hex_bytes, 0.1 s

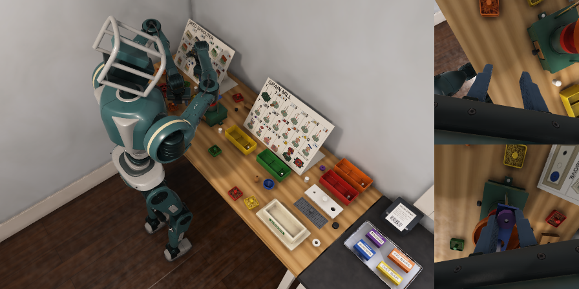R -77 1162 1309, 1 100 0, 41 0 91, 27. L -183 1172 1158, 0 95 31, 100 0 0, 43. Base. Camera 1371, 0 79 61, 100 0 0

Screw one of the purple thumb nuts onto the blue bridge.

8008008008037FEAADFD38008008008008008009B6800800800
